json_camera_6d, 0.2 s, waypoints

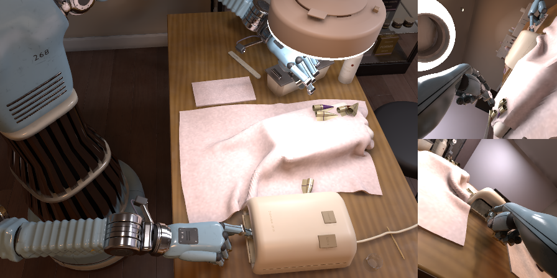R 30 247 819, 20 58 79, 98 -18 -12, 0, tips 34 119 86, 32 167 127, 6 62 69, -9 58 63, -21 58 56. L 258 -140 962, 52 68 51, -25 -45 86, 9, tips 17 -65 127, 16 -112 127, 6 -69 81, -9 -63 72, -21 -61 63. Camera 813, 0 -60 -80
{"right": {"position": [0.030, 0.247, 0.819], "rotation": [-0.074, -0.796, 0.600, 0.977, -0.180, -0.118], "gripper": 0.000, "thumb": [0.034, 0.119, 0.086], "index": [0.032, 0.167, 0.127], "middle": [0.006, 0.062, 0.069], "ring": [-0.009, 0.058, 0.063], "little": [-0.021, 0.058, 0.056]}, "left": {"position": [0.258, -0.140, 0.962], "rotation": [-0.816, 0.575, 0.066, -0.248, -0.451, 0.857], "gripper": 0.009, "thumb": [0.017, -0.065, 0.127], "index": [0.016, -0.112, 0.127], "middle": [0.006, -0.069, 0.081], "ring": [-0.009, -0.063, 0.072], "little": [-0.021, -0.061, 0.063]}}

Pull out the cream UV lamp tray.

{"right": {"position": [0.028, 0.249, 0.822], "rotation": [-0.073, -0.795, 0.603, 0.976, -0.181, -0.120], "gripper": 0.000, "thumb": [0.035, 0.120, 0.085], "index": [0.032, 0.167, 0.128], "middle": [0.006, 0.063, 0.069], "ring": [-0.010, 0.059, 0.062], "little": [-0.020, 0.058, 0.057]}, "left": {"position": [0.258, -0.140, 0.962], "rotation": [-0.816, 0.574, 0.066, -0.248, -0.451, 0.858], "gripper": 0.008, "thumb": [0.016, -0.065, 0.127], "index": [0.016, -0.113, 0.127], "middle": [0.007, -0.069, 0.081], "ring": [-0.009, -0.063, 0.072], "little": [-0.020, -0.061, 0.062]}}
